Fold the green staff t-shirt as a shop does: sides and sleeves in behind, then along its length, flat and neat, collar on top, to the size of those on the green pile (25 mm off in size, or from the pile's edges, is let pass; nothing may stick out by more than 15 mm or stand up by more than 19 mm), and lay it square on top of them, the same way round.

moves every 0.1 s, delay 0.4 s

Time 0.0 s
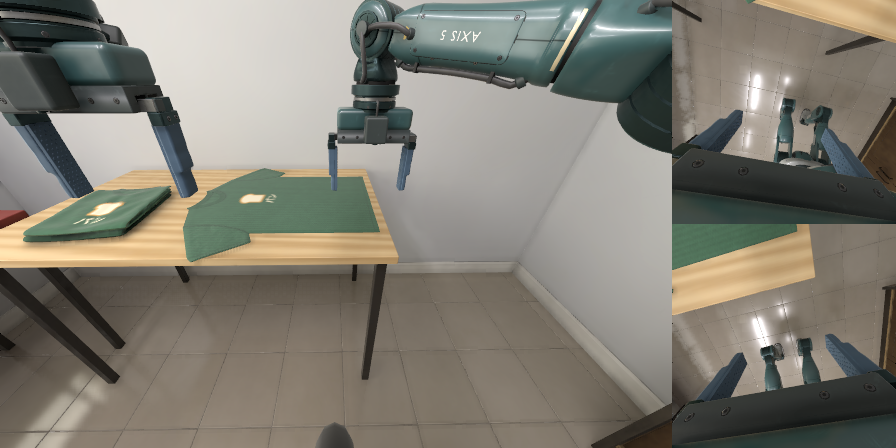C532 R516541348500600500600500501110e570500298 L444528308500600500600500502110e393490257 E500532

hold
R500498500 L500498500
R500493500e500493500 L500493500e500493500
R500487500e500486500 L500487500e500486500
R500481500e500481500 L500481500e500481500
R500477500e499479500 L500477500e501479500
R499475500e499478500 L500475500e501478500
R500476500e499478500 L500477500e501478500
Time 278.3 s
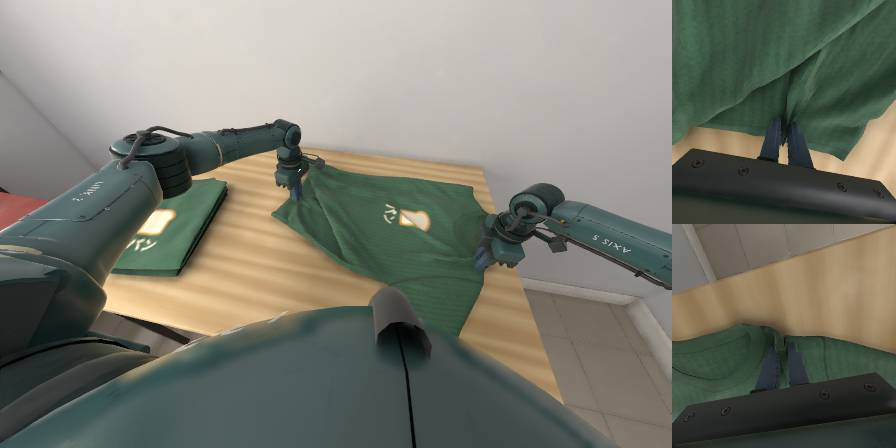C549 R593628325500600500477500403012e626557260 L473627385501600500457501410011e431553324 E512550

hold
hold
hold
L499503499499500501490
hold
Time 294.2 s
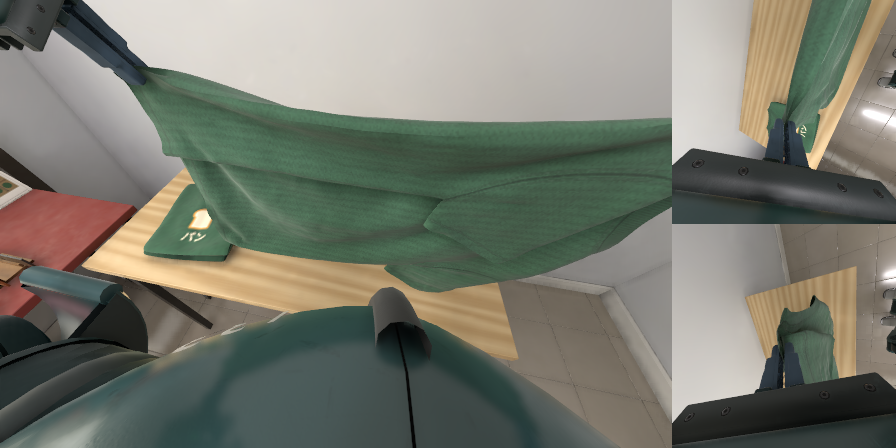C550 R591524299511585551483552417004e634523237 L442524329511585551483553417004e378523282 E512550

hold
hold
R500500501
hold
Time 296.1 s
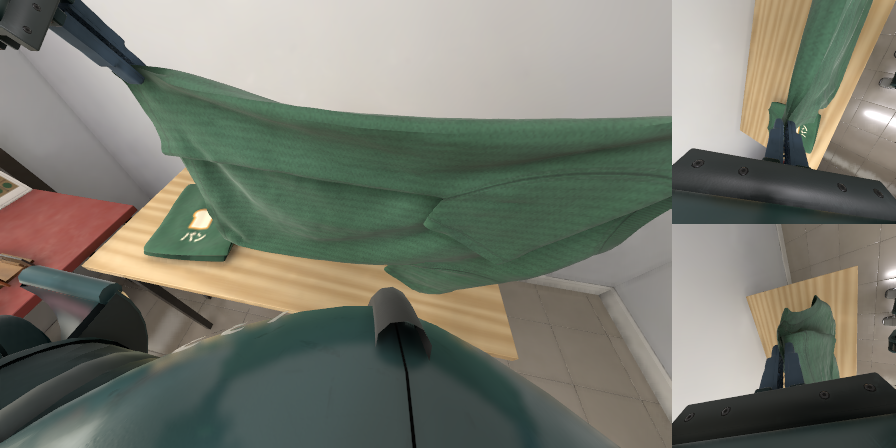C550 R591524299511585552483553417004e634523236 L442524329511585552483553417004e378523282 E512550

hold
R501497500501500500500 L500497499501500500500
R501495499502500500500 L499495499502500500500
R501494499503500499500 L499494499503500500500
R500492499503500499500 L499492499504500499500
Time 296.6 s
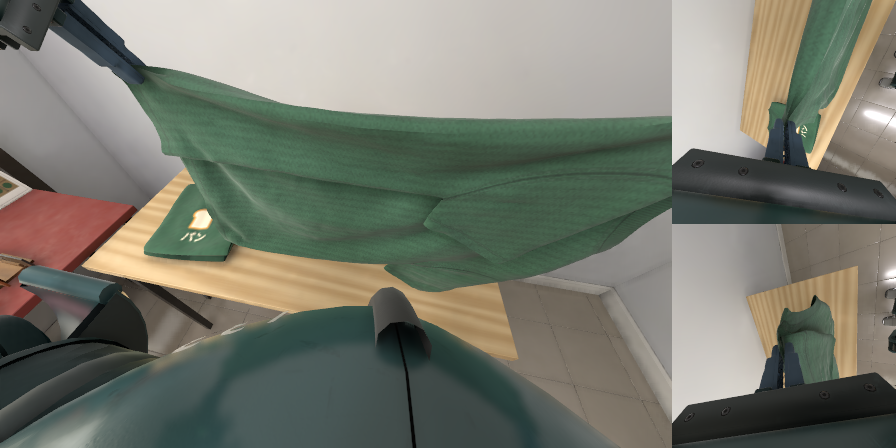C550 R591524299511585552483553417004e634523236 L442524329511585552483553417004e378523282 E512550

R501490498503500499500 L499491499504500499500
R501490498504500499500 L498490499504500499500
R501490499504500499500e500497496 L498490499504500499500
R501490499504500499500e500496494 L498490499504499499500
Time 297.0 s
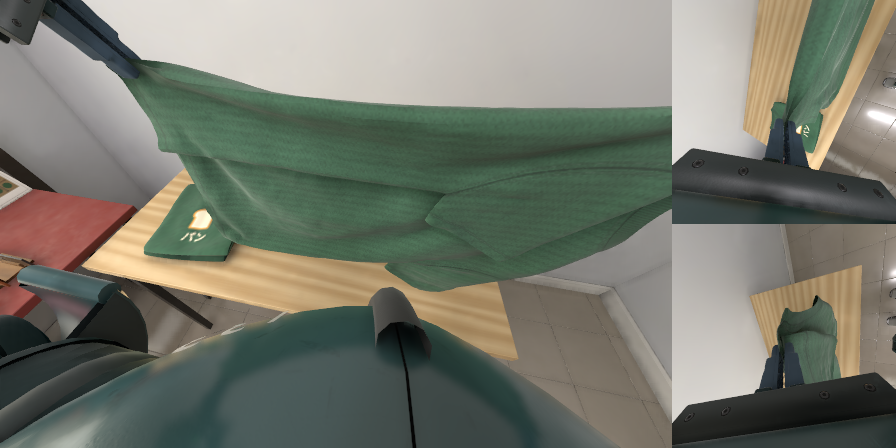C550 R592522298511583555483556419004e634523236 L442522329511583554483555418004e378522281 E512550

R501491498504500499500e500498496 L498490500504499499500
R501492498503500500500 L499491500504500500500
R501494499502500500500 L499493499503500500500
R501495500502500499500 L499495499502500500500
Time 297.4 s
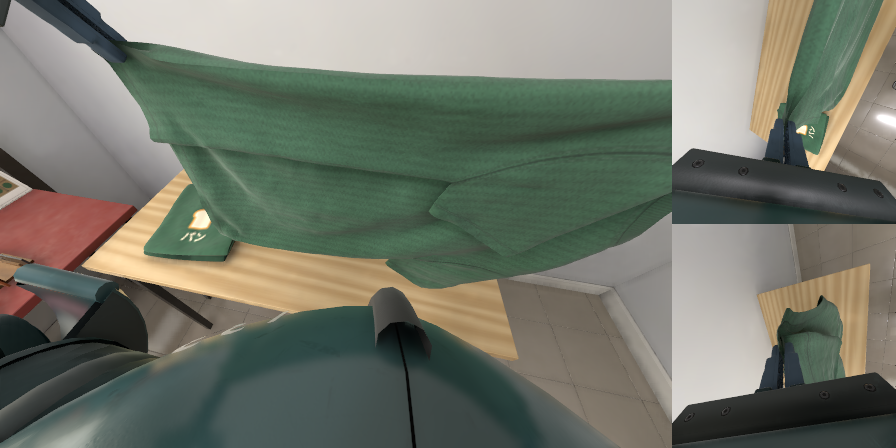C550 R592517298512580559484560422004e634522235 L441518329513580559484560422004e378522281 E512550

R500497500
hold
hold
hold
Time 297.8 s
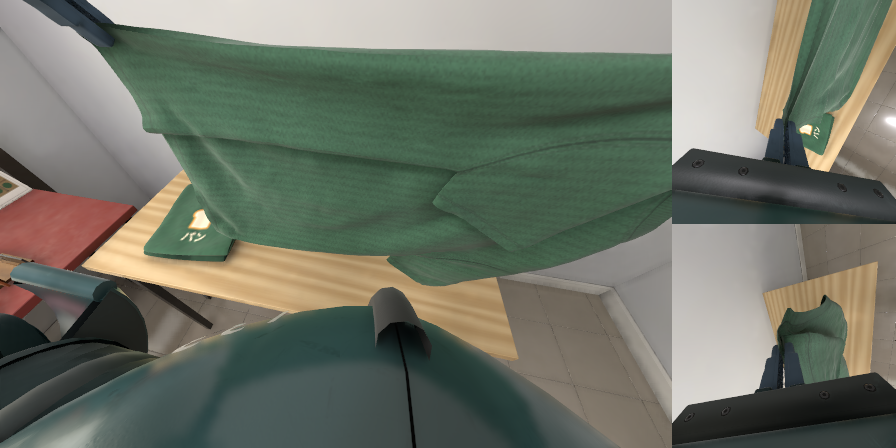C550 R592514297513577562484564424004e634521234 L441514328513577563485564425004e378522280 E512550

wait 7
R500503499 L500503499
R500507497499500500500 L500507498499500500500
R500509497498500501500 L499509498
R499510498498500501500 L499509498499500500500
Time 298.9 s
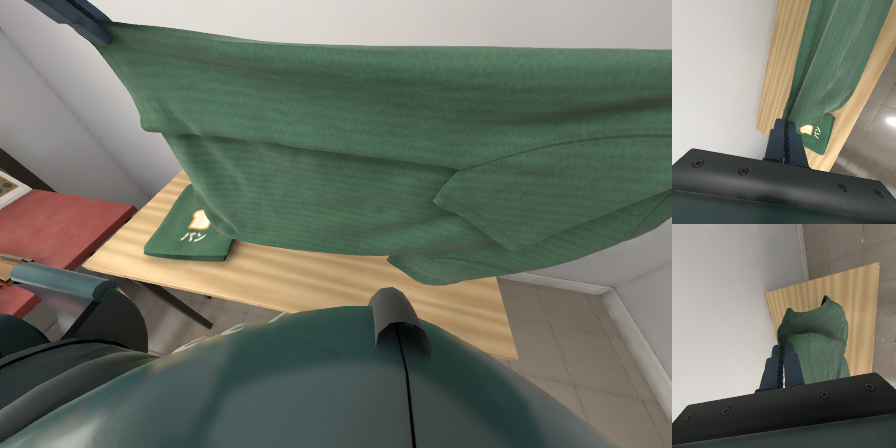C550 R592514297513577563485564425004e634521234 L441514328513577563484564425004e378522280 E512550

R499511498498500500500 L499510498498500500500
R500511497498500500500 L500511497498500501500
R500511497498500501500 L500512497498500501500
R500512498498500501500 L499512498497500500500
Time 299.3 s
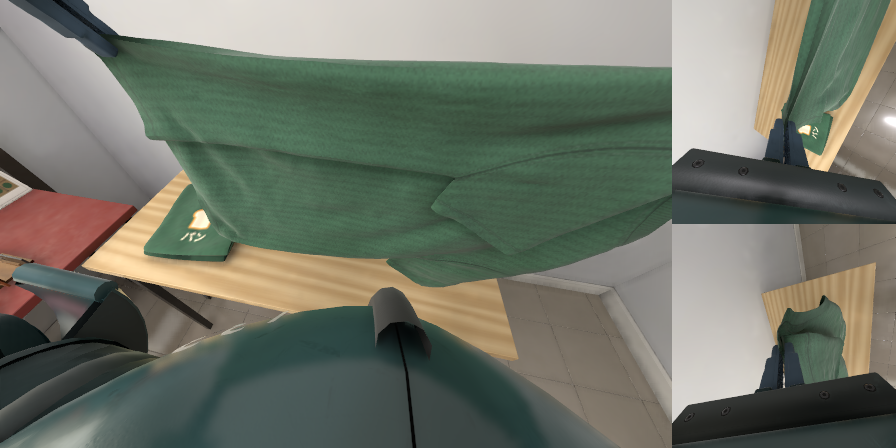C550 R592517296512578561484563424004e634522233 L441517328513578562484563424004e377523279 E512550

R500513499497500500500 L499513499497500500500
R500513499497500500500 L500513499497500501500
R500513499497500501500 L500513499497500501500
R500513499497500501500 L500513499497500501500
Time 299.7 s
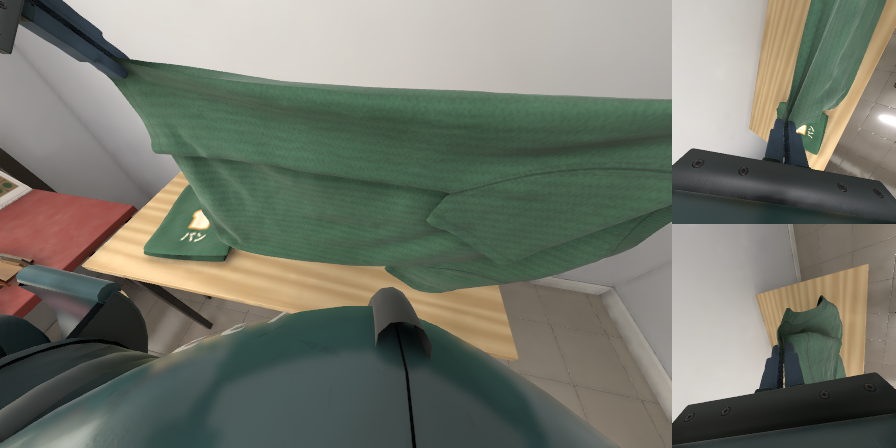C550 R592522295512580559484560422004e635524231 L441522327512580559484560422004e376525278 E512550

R500512499497500500500 L500513499
R500512501498500500500 L500512501498500500500
R501512504498500501500 L500511505498500500500
R502511508 L501511508498500501500
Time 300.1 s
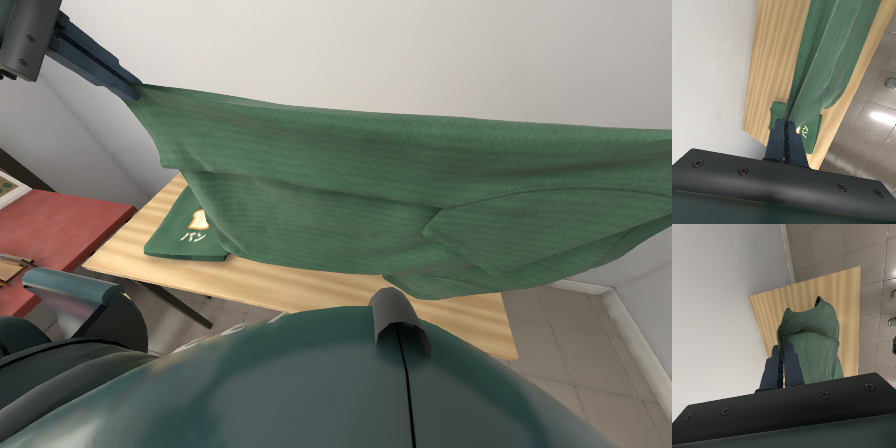C550 R592528295511583555483556419004e635526230 L441528326511583555483556419004e375527277 E512550

R503510511498500500500 L502511512
R503510514498500500500 L503511515499499500500
R503511517 L503511517498499500500
R504511519499500500500 L503510519498500501500
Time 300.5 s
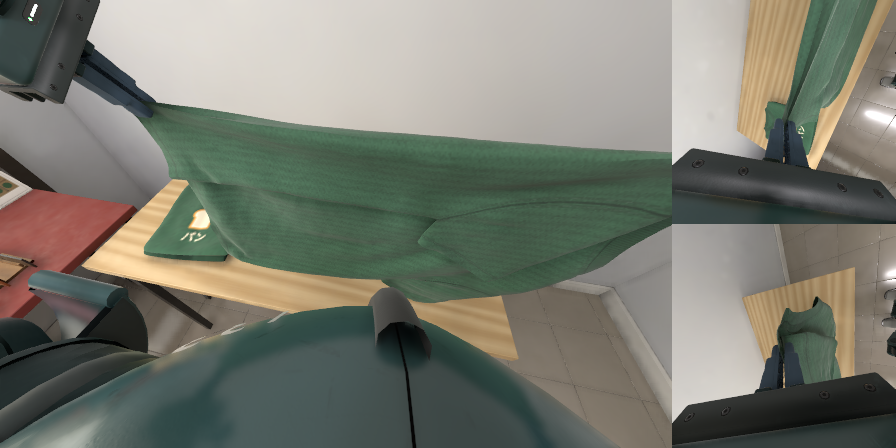C549 R592533296510585552483553417004e636528229 L441534327511585552483553417004e375528276 E512550

R505510521498500500500 L504510521499500501500
R505510522498500501500 L504511522499500501500
R504511521498500501500 L503512522498500500500e506495509
R504511521498500500500 L504512521498500500500
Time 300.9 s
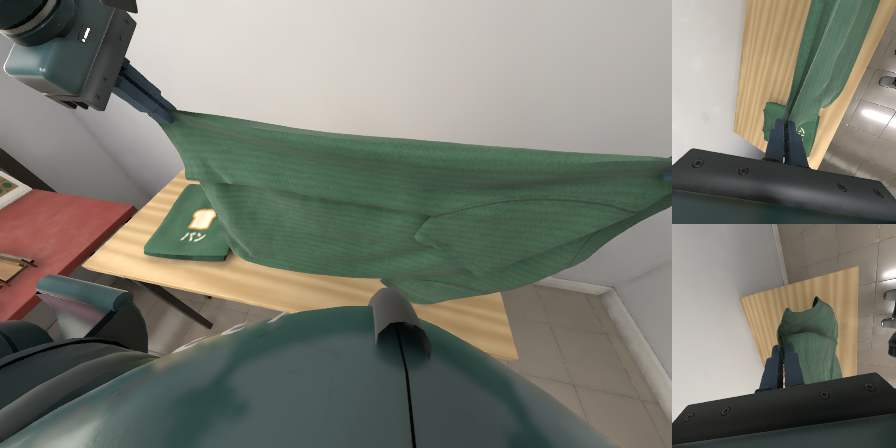C550 R593538302510586550483551416004e636529231 L442538333511586550483551416004e376529279 E512550

R504512519e498499510 L503511519
R504512518499500500500e498498508 L503513518499500501500
R504512518 L503513518
R504513518499500500500 L503513518499500500500
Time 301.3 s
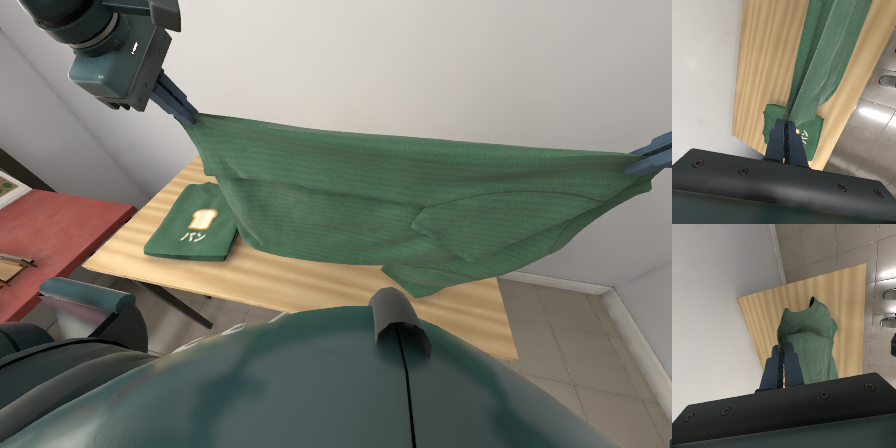C550 R595543313509588547482548414004e635529237 L444544344510588547482548414004e378527283 E512550

R504514518 L503513518
R504513518499500501500 L503513518499499501500
R504513518 L503514518
R504514518499500500500 L503514519499500500500
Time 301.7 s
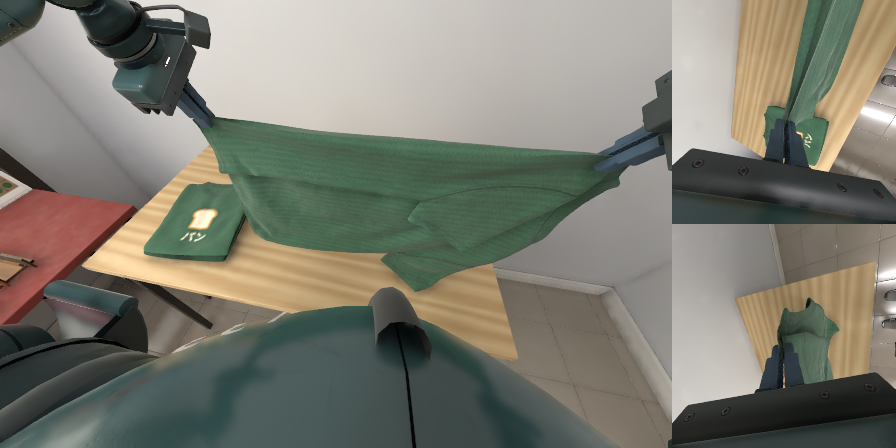C549 R597549321509589545482546413004e634529241 L446549352510589545482546413004e381527288 E512550

R504513518 L503513518499500500500
R504513518499501500500 L503514518
R504513518 L503514518499500501500
R504514518499500500500 L503513519
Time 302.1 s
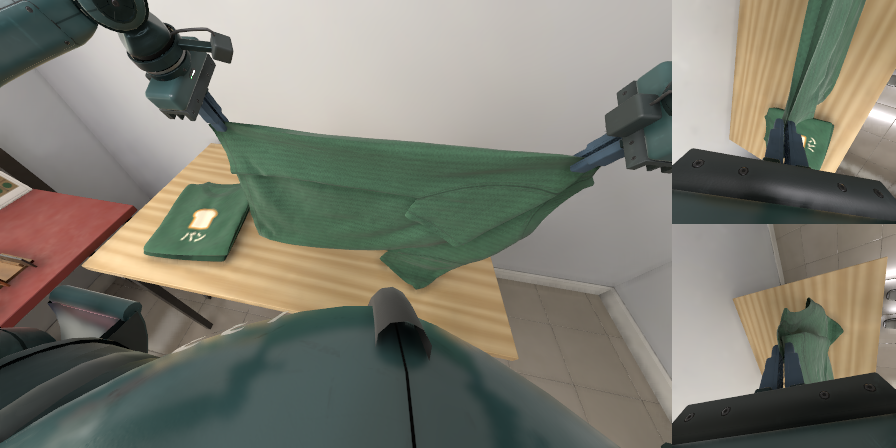C550 R599554328509590544482544412004e633531246 L447555359509589544482545412004e383528292 E512550

R504514518 L503513518499500500500
R504513518499500500500 L503513517499500500500
R504513517 L502513517
R504512518 L503513518
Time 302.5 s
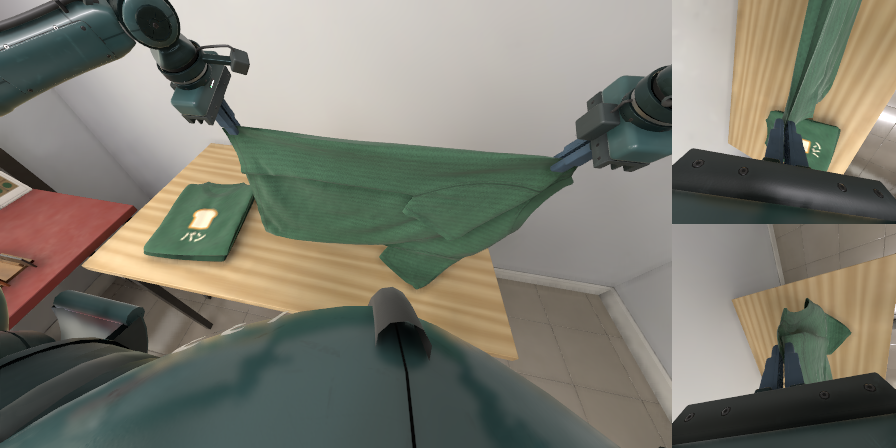C549 R601561337509590542481543412004e632532251 L449561369509590542482543412004e387529297 E512550

R504512518500500500500 L503513518e510499510
R504512517 L503512518
R504512517501500500500 L503511518
R504512517 L502512517501500501500
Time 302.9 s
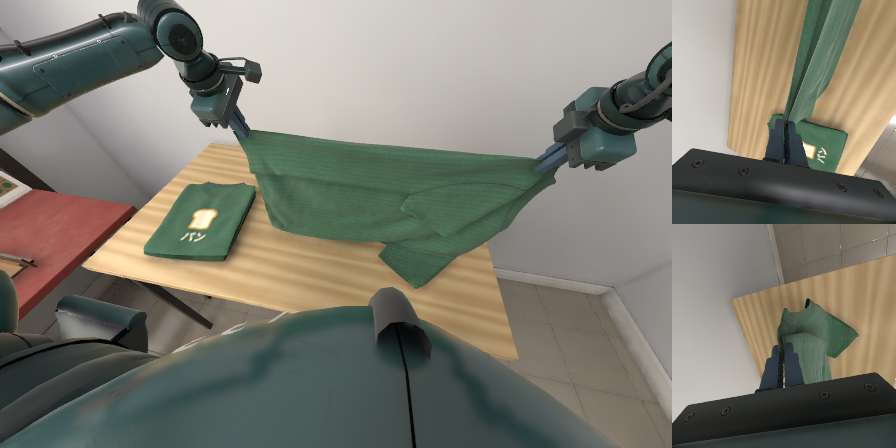C550 R602567345509591540482541411004e630534257 L451567377509591541482542411004e391530302 E512550

R504511517501500499500 L502511516
R503511516502500499500 L503511516502499500500
R503511515 L502511516
R504510515501500500500 L502510515501500500500
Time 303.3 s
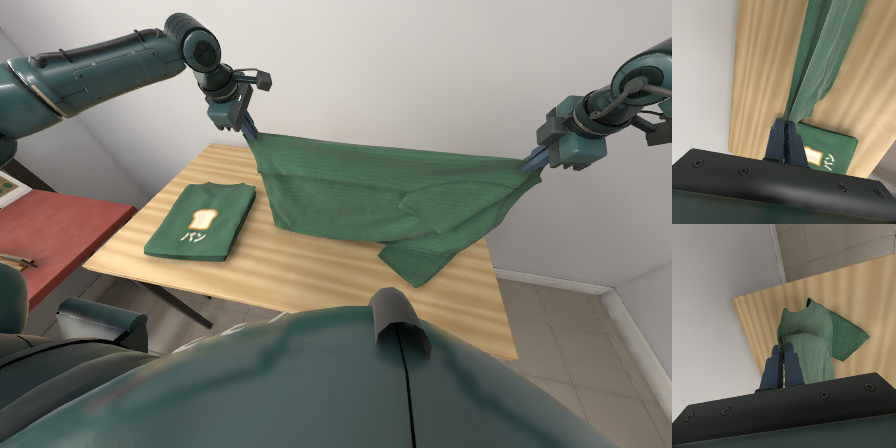C550 R604573353508591541482542411004e627536262 L453573385509591541481542411004e395531306 E512550

R503509516 L502509515
R503510515501500500500 L503510515501500500500
R503510514 L502509514
R504509513501500500500 L502509513501500500500
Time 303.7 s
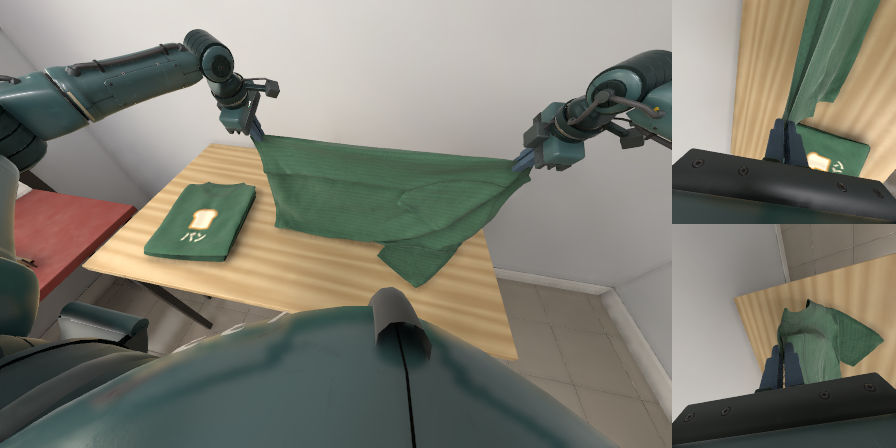C550 R605578360509590542482543412004e625538266 L454578392509590543482543412004e399533310 E512550

R503508513502500499500 L502508513
R503508512 L502508512501500500500
R502507511 L502508511
R503507511 L501507511501500500500
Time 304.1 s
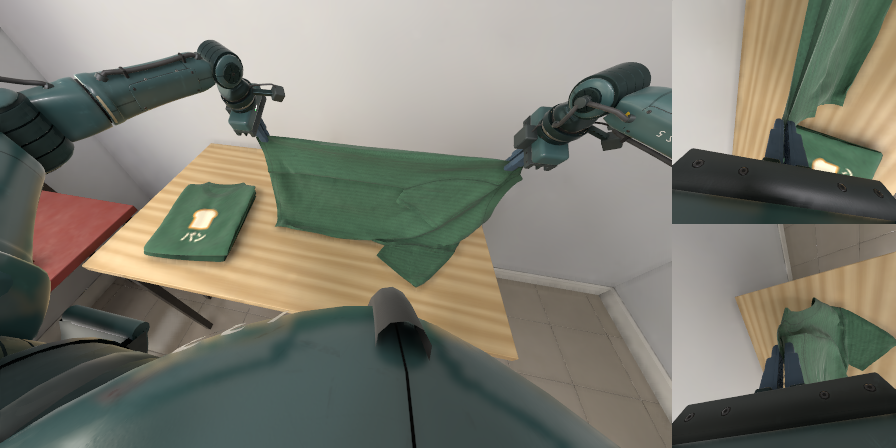C550 R607583367509590543482544412004e622540271 L455583398509590543482544412004e404535313 E512550

R502507511501500500500 L501506511
R502506510 L502506510501500500500
R502505509 L502506509
R503505508501501500500 L501506508501499501500
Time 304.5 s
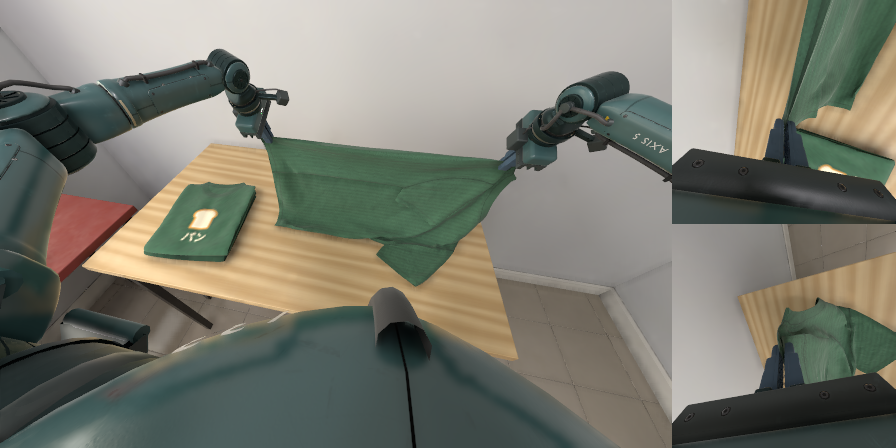C550 R608586372509589544482545413004e619542274 L457586404510589544482545413004e408537316 E512550

R502505508 L500505508
R502505507 L501504507501500500500
R502504506 L501504506
R501503505 L500504505
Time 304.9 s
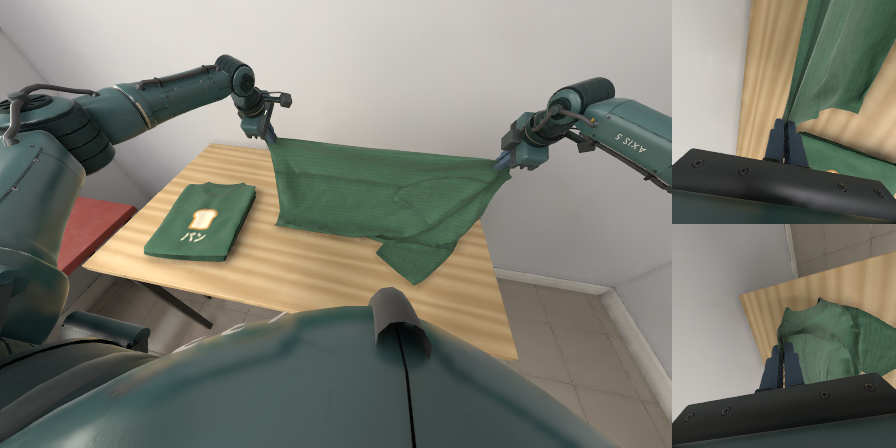C550 R609589377509589545482546413004e616543278 L458589408510589545482546413004e412538318 E512550

L500502503
R501500501
L500499500
hold
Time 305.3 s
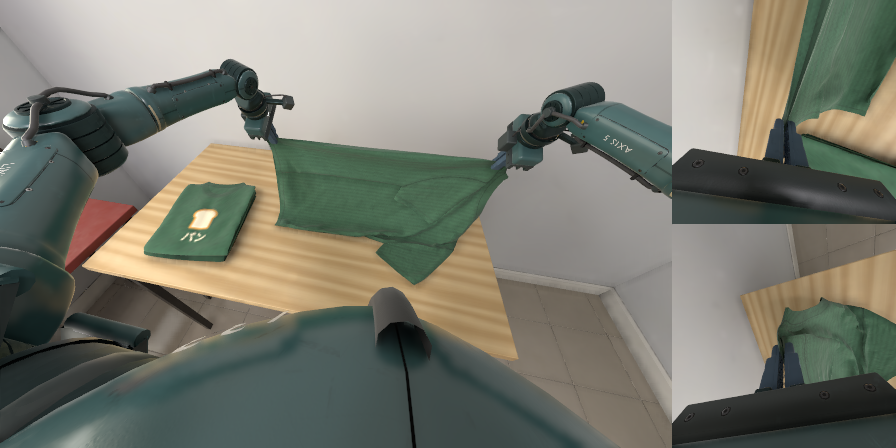C550 R609591380509589546482547413004e614544280 L458591411510588546482547414004e415540319 E512550

hold
hold
hold
hold
